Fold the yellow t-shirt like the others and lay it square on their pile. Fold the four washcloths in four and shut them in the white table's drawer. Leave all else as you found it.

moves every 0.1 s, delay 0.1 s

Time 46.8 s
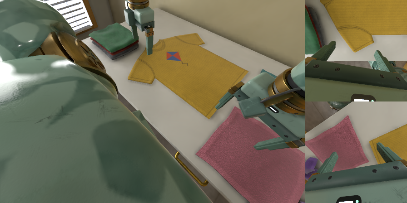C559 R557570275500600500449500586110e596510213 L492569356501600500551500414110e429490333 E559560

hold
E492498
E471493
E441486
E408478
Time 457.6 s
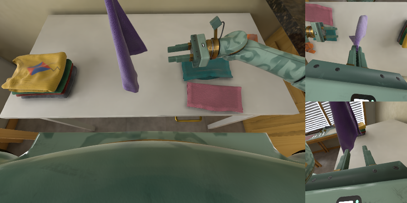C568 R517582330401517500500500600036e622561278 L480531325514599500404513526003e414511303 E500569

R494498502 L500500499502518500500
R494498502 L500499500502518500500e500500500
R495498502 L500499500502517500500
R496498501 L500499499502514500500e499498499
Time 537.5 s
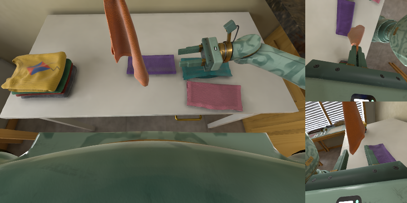C568 R528582326401517500500500600046e627560271 L479531327514599500500500400003e411498297 E500569

hold
hold
hold
hold
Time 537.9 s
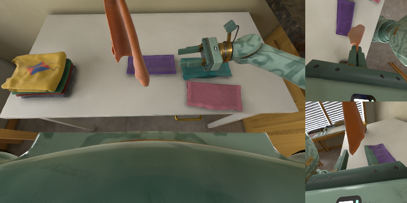C568 R528582326401517500500500600046e627560271 L479531326514599500500500400003e411498297 E500569

hold
hold
hold
hold
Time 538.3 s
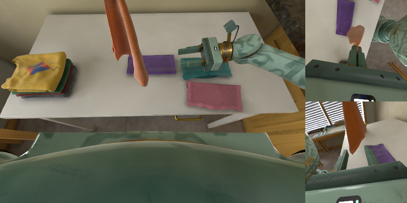C568 R528582326401517500500500600046e627560271 L479531327514599500500500400003e411498297 E500569

hold
R500499500500499500488 L500499499501504500500
R499499500 L500499499501509500500
R498499500500498499500 L499499500502514500500
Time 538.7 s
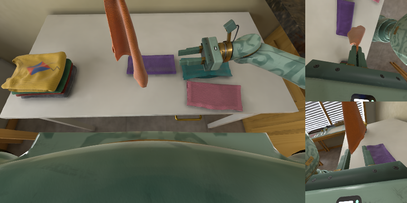C568 R528582326401517499499500600034e627560271 L479530326514599500494501400003e411499297 E500569

R497499501 L500499500502517500500
R497498501501498499500 L500500500502518500500
R497498500501498499500 L500500499503518500500
R497498500500498500500 L500499499503519500500
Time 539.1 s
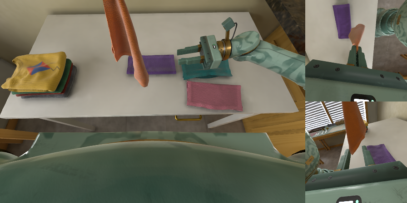C568 R526582326402519497496499600034e626559273 L479530326514599500468505405003e411502298 E500569

R497498500500497500500 L500499499502519500500
R497498501 L500499500502518500500
R497499501500498499500 L500500500503518500500
R497499500500498499500 L500500499503518500500
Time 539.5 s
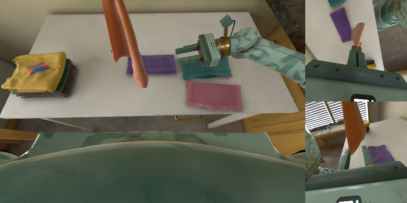C568 R525581327402519493493500600034e625560275 L479530327514599500444508418003e412504300 E500569

R497498500500497499500 L500500499503518500500
R497498500 L500499499502519500500
R497498501500498499500 L500499500502519500500
R497498501501498499500 L500500499503518500500
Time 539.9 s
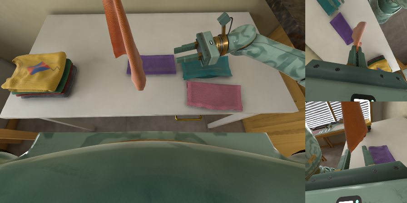C568 R524581327403520490490500599034e623559277 L479530327514599500423510437003e412507301 E500569

R497498501501497500500 L500500499503518500500
R496498500500497500500 L500499499502518500500e501502501
R497499500500498499500 L500499500502518500500
R497499500500498499500 L500499500503518500500e499499499
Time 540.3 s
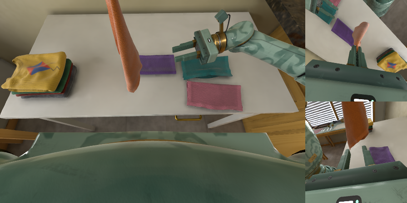C568 R523580327403521486486499599034e621559279 L479530326514599500409512460003e413509302 E500569

R497498500500498500500 L500500499503519500500e498497498
R497497501500498500500 L500499499503519500500
R497498501500498499500 L499499499502518500500e499502500
R497499501500498499500e496496507 L500500500502518500500e499500499
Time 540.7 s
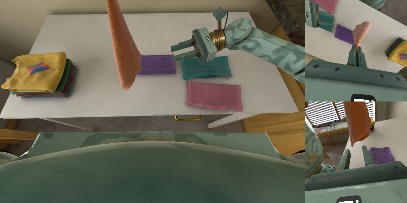C568 R521579328404522483483500598034e620559282 L479530326514599500402513487003e413508302 E500569

R497499500500497499500 L500500500503518500500
R497497500 L500499499503518500500e499502500
R497498500501498500500 L500499499502518500500e499499499
R497498501501498500500 L500499499502518500500
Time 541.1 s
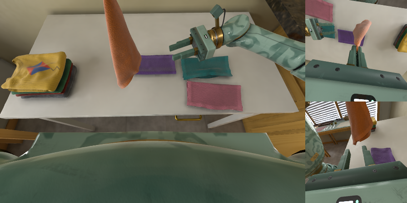C568 R520579328405523480479499598034e618558284 L479530326514599500402514514003e413508302 E500569

R497498501500497499500 L500500500503519500500e501501501
R497499500500497499500 L500500499503519500500
R497499500 L500499499502518500500e500498499
R497498500500498499500 L500499499502518500500e497496497
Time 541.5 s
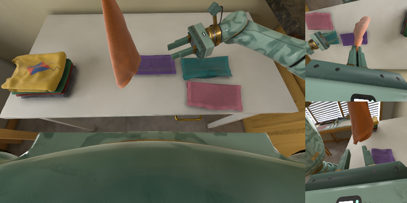C568 R519579329406524477476499597034e617557286 L479530326514599500409512541003e413509302 E500569

R497498500500498499500 L500499500503518500500
R496498500500498500500 L499500500503518500500e498503500
R497498501500497500500 L500500499502519500500e500500500
R497498501501497499500 L500499499502518500500
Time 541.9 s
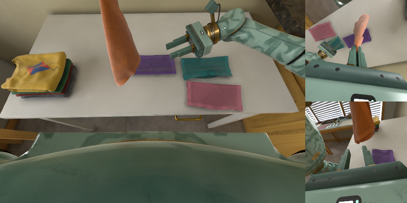C568 R517578329407524473472500596034e614557288 L479530326514599500424511564003e413508302 E500569

R497499500501498499500 L500499499503518500500e500500500
R497498500500498499500 L500500499503519500500
R497498501500498499500 L500499499503518500500e499499499
R497498501500498500500 L500499500502518500500
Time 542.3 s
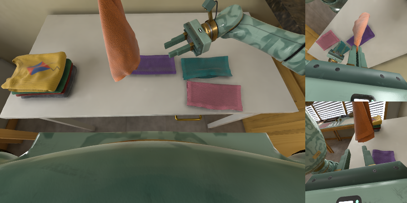C568 R516577330408526470469499595034e613556290 L479530326514599500444508583003e413508302 E500569

R497498500500498500500 L500499500502518500500e500500500
R497498500500497499500 L500500499502519500500e499499499
R497499500 L500499499503518500500e498497498
R497499500500498499500 L500499499503518500500
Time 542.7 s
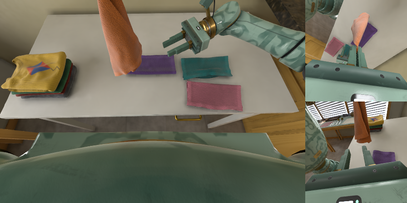C568 R515577330409526467466500594034e611555292 L479530326514599500468504595003e413508302 E500569

R497497501501498500500 L500499499503518500500
R497498500501497500500 L500500499502519500500e500504501
R497498501 L500500500502519500500
R497499501500498499500 L500499500503518500500
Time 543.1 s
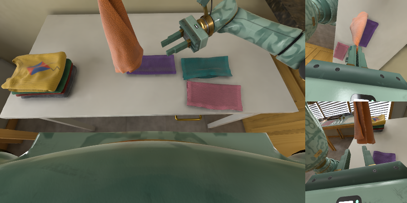C568 R513576330411527464463499593034e608555294 L479530326514599500496501600003e413509302 E500569

R497498500500498499500 L500499499503518500500e500500501
R497498500500498499500 L500499499502518500500
R497498500500498499500 L500500499502518500500e498499499
R498499500500498500500 L500500499502514500500
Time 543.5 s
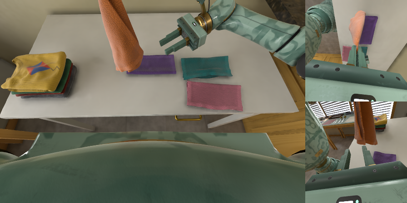C568 R512575331412528461460500592034e606554296 L479530326514599500522497597003e413510303 E500569

R498499500500498500500 L500499499502510500500
hold
hold
hold
